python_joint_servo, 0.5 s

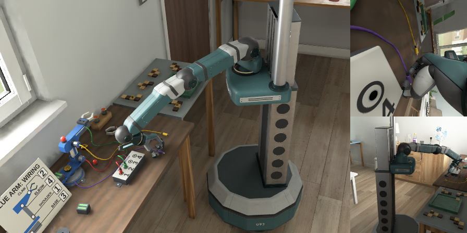R joints -34 88 30 109 134, 486 303 720, -49 19 -85, -36 -93 0, 13, tips 17 27 106, 17 67 108, 6 43 75. Torso joints 579. Base. Camera 294 1569 1896, 7 -79 -61, -100 -1 -9
arm.servo_j([-0.591, 1.535, 0.524, 1.911, 2.341])
arm.gripper.move(0.013)
arm.move_thumb(0.017, 0.027, 0.106)
arm.move_index(0.017, 0.067, 0.108)
arm.move_middle(0.006, 0.043, 0.075)
torso.move(0.579)
base.move(0.000, 0.000, 0.000)

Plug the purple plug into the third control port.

arm.servo_j([-0.591, 1.541, 0.517, 1.912, 2.340])
arm.gripper.move(0.005)
arm.move_thumb(0.017, 0.032, 0.106)
arm.move_index(0.019, 0.059, 0.107)
arm.move_middle(0.007, 0.044, 0.075)
